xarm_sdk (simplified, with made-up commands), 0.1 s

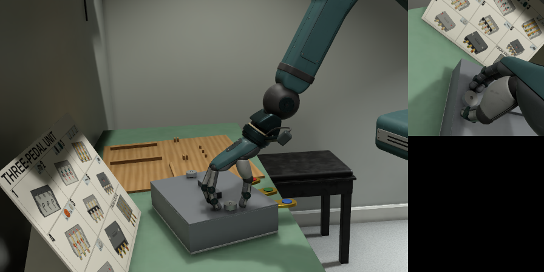R 126 556 869, -11 4 -99, 30 95 1, 38, tips 15 21 124, 24 72 126, 6 77 126. Base. Camera -713 863 1261, 92 -28 -27, -30 -95 -4
arm.set_servo_cartesian([125.6, 556.0, 868.7, 179.6, -6.5, 162.7])
arm.set_gripper_position(340)
arm.move_thumb(14.6, 21.0, 124.4)
arm.move_index(24.2, 72.3, 125.6)
arm.move_middle(6.3, 76.6, 125.6)
base.move(0.0, 0.0, 0.0)

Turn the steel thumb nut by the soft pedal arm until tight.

arm.set_servo_cartesian([123.7, 556.3, 868.7, 179.6, 6.9, 181.4])
arm.set_gripper_position(318)
arm.move_thumb(15.0, 21.2, 124.5)
arm.move_index(24.2, 71.9, 125.6)
arm.move_middle(6.3, 72.8, 125.4)
